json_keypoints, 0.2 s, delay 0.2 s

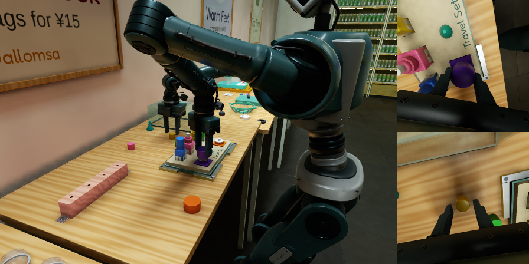R 553 -46 886, 0 1 -100, -99 -11 0, 41. L 313 124 922, -1 0 -100, -91 42 1, 44. Base. Camera -37 808 1283, 44 -82 -36, -88 -48 1
{"right": {"points": [552.8, -46.5, 1005.9, 583.1, -42.3, 885.9, 522.5, -49.0, 885.9]}, "left": {"points": [314.2, 124.1, 1042.1, 283.9, 137.5, 922.5, 341.7, 110.5, 921.8]}, "base": [0.0, 0.0, 0.000]}

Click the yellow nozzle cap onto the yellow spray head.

{"right": {"points": [553.2, -48.7, 988.3, 573.9, -45.6, 868.3, 532.2, -50.2, 868.3]}, "left": {"points": [313.0, 123.8, 1024.1, 283.4, 130.1, 904.2, 341.6, 115.7, 904.0]}}
